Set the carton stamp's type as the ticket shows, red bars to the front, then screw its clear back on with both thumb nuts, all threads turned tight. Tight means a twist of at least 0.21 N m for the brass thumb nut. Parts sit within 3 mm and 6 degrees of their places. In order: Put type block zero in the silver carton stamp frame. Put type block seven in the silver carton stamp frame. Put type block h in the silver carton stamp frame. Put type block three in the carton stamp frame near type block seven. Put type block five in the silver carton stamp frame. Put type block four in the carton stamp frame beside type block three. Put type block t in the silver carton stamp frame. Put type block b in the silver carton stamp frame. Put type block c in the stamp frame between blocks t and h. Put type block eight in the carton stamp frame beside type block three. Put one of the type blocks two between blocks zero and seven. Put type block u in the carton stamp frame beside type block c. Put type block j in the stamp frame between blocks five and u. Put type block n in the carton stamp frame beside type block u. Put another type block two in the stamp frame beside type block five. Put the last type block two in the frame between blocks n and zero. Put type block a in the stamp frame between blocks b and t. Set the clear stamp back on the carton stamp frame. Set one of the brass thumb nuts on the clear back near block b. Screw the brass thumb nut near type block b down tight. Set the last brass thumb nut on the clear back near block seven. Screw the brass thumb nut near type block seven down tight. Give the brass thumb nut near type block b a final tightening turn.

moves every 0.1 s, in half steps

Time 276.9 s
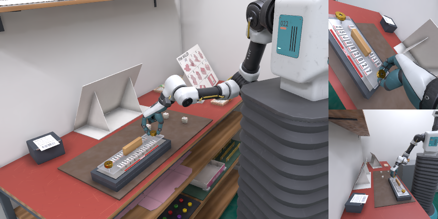C524 R479639507501600499405501530021t515529624i524567625m506565625r490542557l478541551e579602523

R500496498502618500500
R500496498502620500500t501510498i499494499m500495498r499501499
R498494498502600500500t500504499i500497499m500498499r500501500
R498494498504576500500t500499500i500501500m500501500r500499500
R500494500502520500500t501498500i500503500m500503500
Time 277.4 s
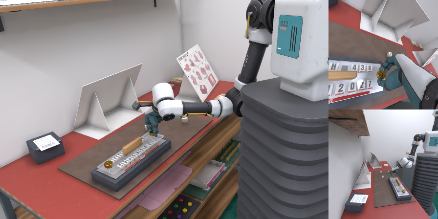C524 R479639506500600499465501594023t514528624i524566625m506565625r490543556l478542551e566608497

R502496500502464500500r500499500
R502496500500420500500
R502496500500396500500i500499500
R502496500500386502500
R502496498500382502500
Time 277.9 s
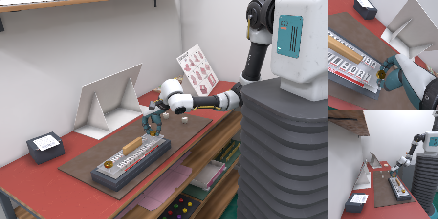C524 R479639507501600500414501552027t516526624i524568625m506567625r490542556l478542551e576606514

R500496498498384502500
R500496496498386500500
R500496496498392500500
R500494496498404502500
R500496498498414502500
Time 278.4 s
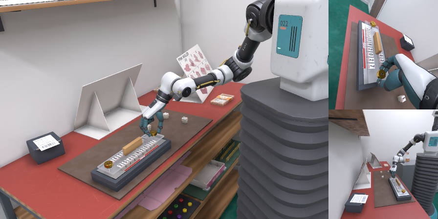C524 R479639507501600501409501459027t516526624i524569625m506568625r490542556l478542551e574585547

R500496498498416500500
R500496498498420498500
R500496498498420498500i500498500
R500496498498416500500
R498494498498412500500m500499500
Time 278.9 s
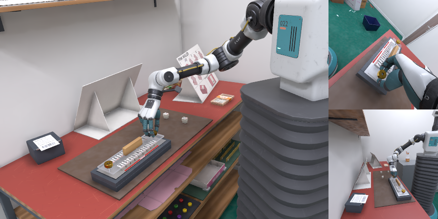C524 R479639507500600501460501408027t516526624i524568625m506568625r490542556l478542551e562577551

R500496498498406500500
R500496498500396500500m500499500
R500496498500398500500t499500500m501499500r500499510l501497509
R500496498500416498500t499504499i500498499m501497499r500499509l501497508
R502496498502440498500t500510498i499495499m500495498r500500504l501499504
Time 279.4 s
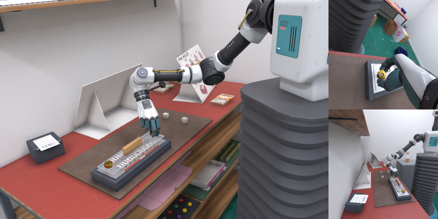C524 R478639507499600499541500409025t516527624i524567625m506567625r490540563l479539557e544586532

R502496498502470498500t501514497i499494499m500494498r500500497l500501498
Ri499494499r500500497l501500497
Ri499493499m500495499r500500497l500500498
Rt500512497i499493498m500494498r500500497l500501498
Rt500514496i499492498m500493498l500501498
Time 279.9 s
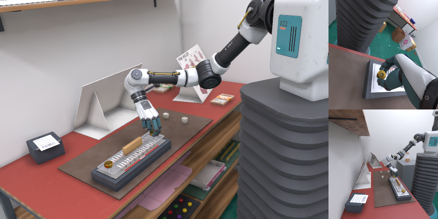C524 R478639507500600500553500415022t516529624i523566625m506566625r490541560l479540554e541587528

R502498498500516500500t502526491i499486496m500488496r500501498l500501498
R502498498500538502500t503536484i498481493m499484492l500501498
R502498500502562502500r499501498
R502498500500578500500t505537483i497481493m499483492r499501498
R502496498500576500500l500501499
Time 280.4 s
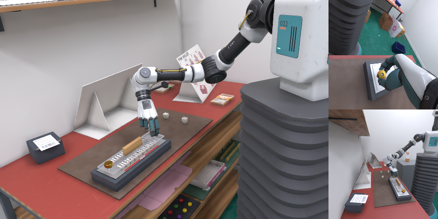C524 R478639507500600501516501401019t513530624i524564625m506564624r490542557l478541552e549584539

R502496498500568502500r500501499
R502496498500562502500
R500498500500558500500
R500498500500558500500t509536483i496481493m499482492
R500498500502558502500
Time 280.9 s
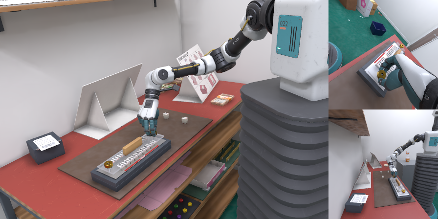C524 R479639507501600500461501408019t513530624i525564625m506565625r490543556l478542551e561578551

R500498498502558502500
R500498498500560500500
R500496498500560500500
R500496498500558500500
R500496498500558500500
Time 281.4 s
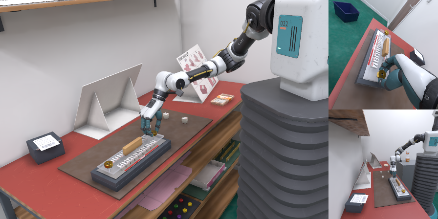C524 R479639507501600500420500439019t513530624i524564625m506565625r490543556l478542551e570580552

R500496498502558500500t510536483
R500498500502560500500
R500496500502560500500
R500496500502548500500t513536484
R500496500502532500500
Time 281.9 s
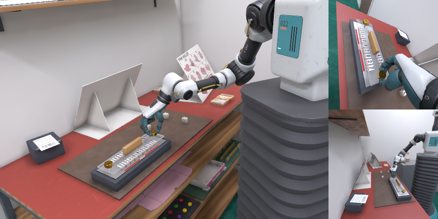C524 R479639506501600499401500484019t510530623i524564625m507566625r490543556l478542551e578592540

R500496500502524500500t515535484i496482493
R500496502502522500500t516534485i496483494m498482493
R500496502502520500500
R500498498500496500500
Rt517533485m500484493
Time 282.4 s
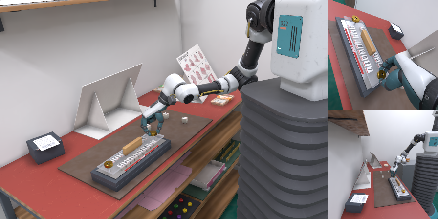C524 R479639506500600500400500496019t510530623i524564625m505565625r490543556l478542551e579595536

hold
hold
hold
R500498496502496500500t511523492i498488496m500489496
R499498496502490500500t503506499i500497499m500497499
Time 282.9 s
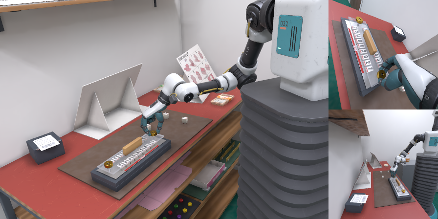C524 R479639507500600500400500491020t512530624i524564625m506565625r490543556l478542551e578594537

R499498496500490498500t500498500i500502500m500501500
R500498496500492498500t500497500i500504500m500504500
R500498496t501493500i499507500m500507500r500500501l500500501
R500496496500498500500t502492500i500508500m500508500r500499502l501498503
Rt503495500i500504500m500504500r500498506l501497504
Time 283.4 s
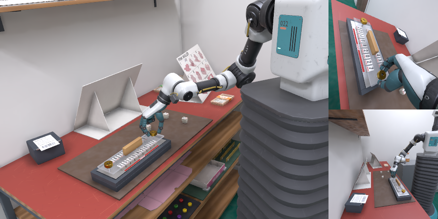C524 R479639506501600500401501485034t513523624i524572625m506572625r490542557l478542552e578593539

Rt502499500r500499504l500499503
Ri500499500m500499500l500499502
Ri500499500r500500502l500500502
hold
Rr500500502l500500502
R498498498r500500502
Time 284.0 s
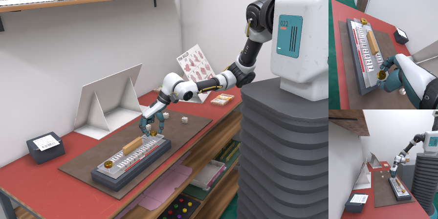C524 R479639506501600500401501485036t514521624i524572625m506572625r490541563l478539557e578593539

Rr500500502l500500502
R498498498r500500502
hold
Rr500499501l501500501
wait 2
R500482496
R497466494500496500500t501499500i500501500m501501500
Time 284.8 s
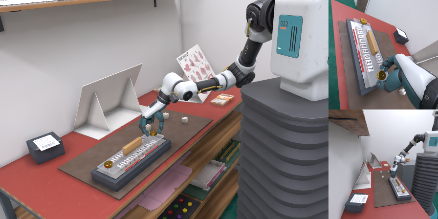C524 R478638506501600500401501485036t514521624i524572625m506572625r490540566l479539559e577592540

R483448476500482500500
R466442451500464500500m500501500
R445450423502444500500
R432464403500430500500
R425476392500422500500
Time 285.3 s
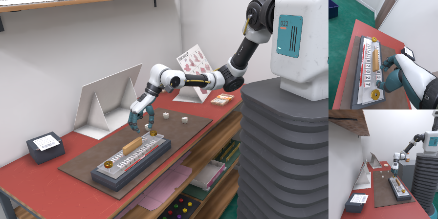C524 R468627492501600501413501450037t515521624i524573625m506573625r490540566l479539559e562595530

R425486394500420500500
R425494394500418500500
R428498398500422502500
R439502410498432502500
R449508423498444502500
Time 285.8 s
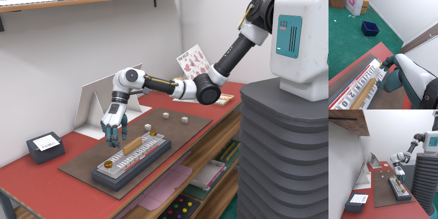C524 R449626466501600500465501406038t515521624i524573625m506573625r490540566l479539559e532592498

R458514436500452502500
R466526447500460502500
R477538461500468502500
R487532476502480502500
R496516487
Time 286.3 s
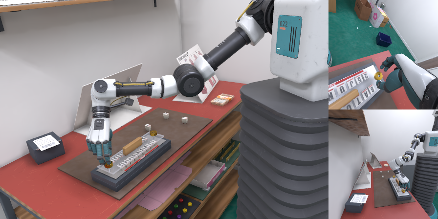C524 R440634454500600500497500400038t515521624i524573625m506573625r490540566l479539559e516576483

R500504496500498502500
hold
R502496500500500500500
R504496499
hold
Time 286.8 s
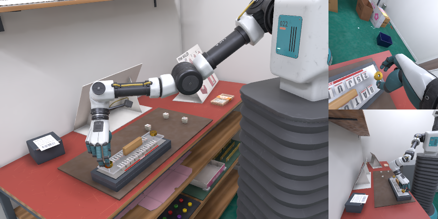C524 R440635454500600500498500400038t515521624i524573625m506573625r490540566l479539559e515575482

hold
hold
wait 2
R506496501
hold
hold
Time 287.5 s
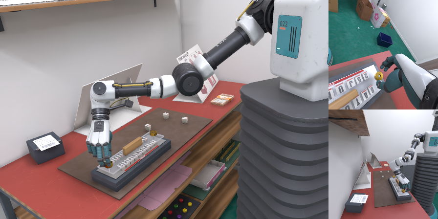C524 R440635454500600500498500400038t515521624i524573625m506573625r490540566l479539559e516576482

hold
R504508500
R506520501t500504500i500495500m500495500
R506520501
R504512500t500504500i500495500m500495500
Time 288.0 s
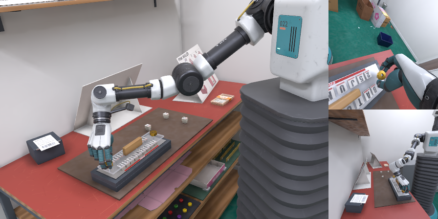C524 R441638454500600500498500400030t515524624i524569625m506569625r490540566l479539559e516576482

Rt500503500i500495500m500495500
R504498499t500503500
Rt499503500m501500500
Rt500499500i500499500m500498499
Rt500503499i499498499m500496498
Rt501509498i499495499m500493498r500500497l500500497
Rt501513497i499493498m500492497
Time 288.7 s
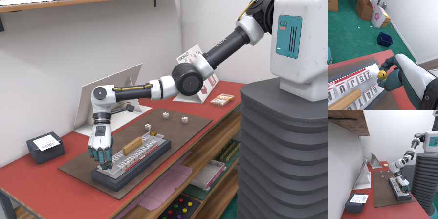C524 R441639454500600500498500400022t515528624i523564625m506566625r490540565l479539559e516576482

Rt501511497r500500497l501500497
Rt500509498m499493498r500500497l501501498
R502496500500510500500t501515496i499492498m499490497r500500497l501501498
R504496500500530500500t502523492i498488496m499486495r500500497l500500498
R504496500500548500500t502526491i498487496m499485494r500500497l500500498
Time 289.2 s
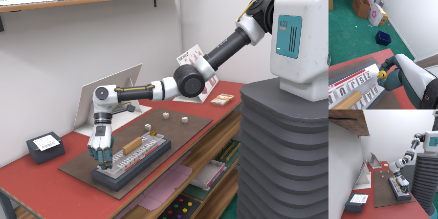C524 R441639454500600500489500401020t514529624i524562625m506566625r490540560l479540555e518579483

R504496500500556500500t504530488i498486495m499483492l500500498
R502496500502558502500t506532486i498484494m500480491r500501498l500501498
R502496500502560502500t507534484i497483493m500479490l500501498
R502496500500560500500t507533485r500501499
R504496500500560500500r499501499l500501499
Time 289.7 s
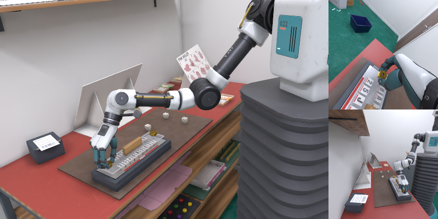C524 R441639454500600500442500419019t513530623i524562625m507566625r490541558l479541552e532592484

R504496502502558500500
R504496502502558500500
R504496502502560500500r500501499
R504496502502560500500
R504496502502560500500t508531486r500502499
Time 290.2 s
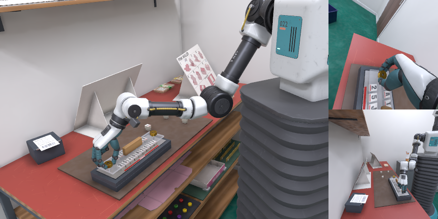C524 R441639453500600499409500459019t513531623i523562625m507567626r490542556l478542551e541598477

R503496504502560500500
R505496505502560498500
R505496505502558498500
R505496505504552499500
R505496507504538499500t512531486i497484494m497476489
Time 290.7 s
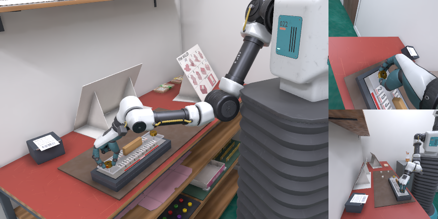C524 R441639453500600499400500507019t510531623i524562625m508568626r490543556l478542551e544597469

R505494507502528498500
R504496500500496500500t514532486
hold
hold
hold
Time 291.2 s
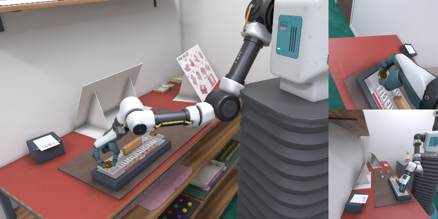C524 R441639453499600498400499510019t512531623i524562625m506568626r490543556l478542551e544597468

hold
R505496507504496499500t511525490i498488495m499482492
R507494511504490499500t504509498i499496499m500493498
R507496511504490499500t499499500i500501500m500501500
R505496509502492498500t499497500i499502500m500503500
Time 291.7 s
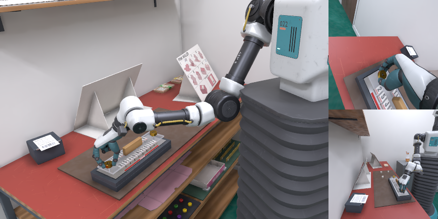C524 R441639453499600500400499504021t513530624i525564625m507569626r490543556l478542551e544598469

Rt499495500i499504500m499504500
R503496504502498498500t501491500i499506499m500506499r500498503l501498502
Rt502493500i499506499m500503499r500497504l500499503
Rt502496501m500499500r500499505l501498506
Ri499502500m500497500r500499503l500499504
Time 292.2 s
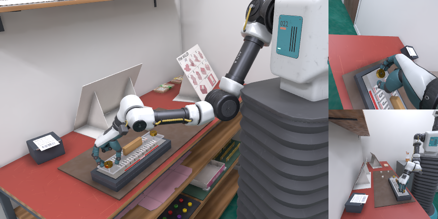C524 R441639455500600501400500502037t514521624i524573625m506574625r490541560l478540554e543597470

Ri500499501r500500502
Rr500500502l500500502
Rr500500502
Rr500500502
Rt501500500r500500502l500500502
Rr500500502
Rr500500502l501500501
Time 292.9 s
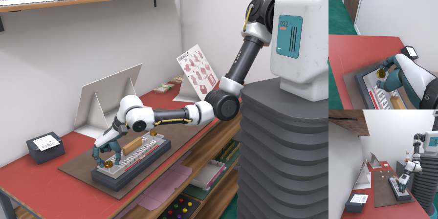C524 R441639454500600501400500502035t515521624i524572626m506572625r490541565l478539559e543597470

hold
R502496498
hold
R502488498
R502474498
R502454498t500493500i500507500m500507500
R502438498
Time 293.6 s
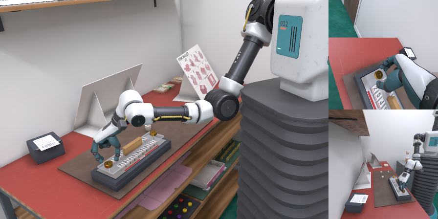C524 R441633454500600501400500502042t515518624i524575626m506575625r490541566l479540560e543597469

R502416498m500506500
R502392498
R502392498
R502416500
R502448500
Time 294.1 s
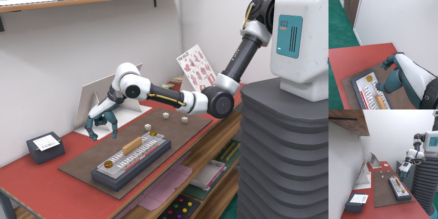C524 R441610454500600501400500502049t515514624i524579626m506579625r490541566l479540560e538593466

R502476500500500500500
R502492498
hold
hold
hold
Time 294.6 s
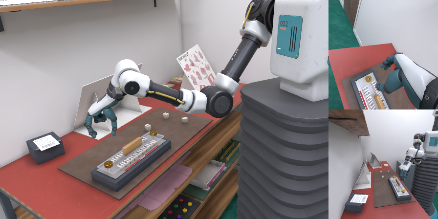C524 R441609454500600501400500502049t515514624i524579626m506579625r490541566l479540560e537592466

hold
hold
hold
hold
hold
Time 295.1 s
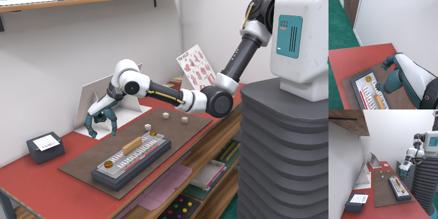C524 R441609454500600501400500502049t515514624i524579626m506579625r490541566l479540560e537592466

done
